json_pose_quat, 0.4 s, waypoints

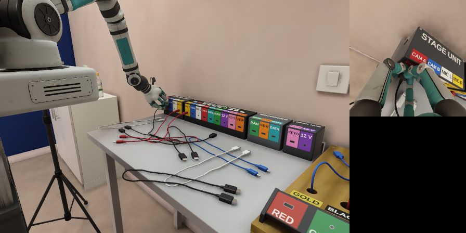R 687 308 63, 73 -1 -69, -26 -93 -27, 11, tips 0 -10 141, -2 2 134, 7 9 143, -6 18 143, -17 -13 144. Base. Camera -31 -608 350, 62 72 -29, 75 -66 -3
{"arm": {"position": [0.687, 0.308, 0.063], "rotation": [0.073, -0.901, 0.178, -0.390], "gripper": 0.011, "thumb": [0.000, -0.010, 0.141], "index": [-0.002, 0.002, 0.134], "middle": [0.007, 0.009, 0.143], "ring": [-0.006, 0.018, 0.143], "little": [-0.017, -0.013, 0.144]}, "base": [0.000, 0.000, 0.000]}

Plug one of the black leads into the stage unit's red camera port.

{"arm": {"position": [0.684, 0.308, 0.073], "rotation": [0.071, -0.900, 0.176, -0.393], "gripper": 0.063, "thumb": [0.000, -0.045, 0.147], "index": [0.046, -0.015, 0.148], "middle": [0.023, 0.032, 0.146], "ring": [-0.023, 0.031, 0.147], "little": [-0.037, -0.011, 0.147]}}
